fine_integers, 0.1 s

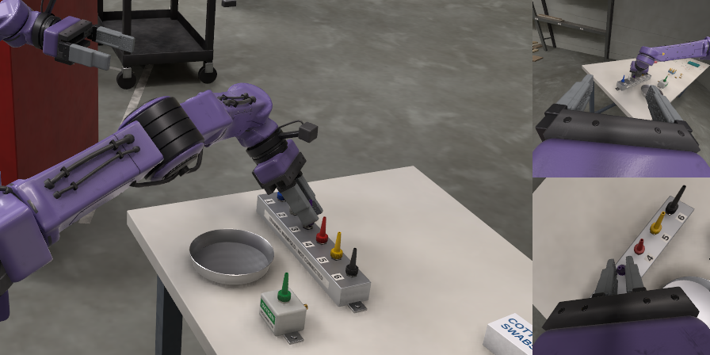R 659 -6 64, 45 -44 -78, -69 -73 1, 19. L 427 358 241, 74 -67 -10, -67 -74 0, 94. Camera -22 -1131 819, 41 78 -47, 90 -43 8
65943,-612,6435,25509,-10126,8997,1873,42659,35820,24122,18985,-7300,17096,9400

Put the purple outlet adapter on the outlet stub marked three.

66007,-606,6329,25879,-9630,9070,0,42690,35813,24114,18990,-7300,17097,9400
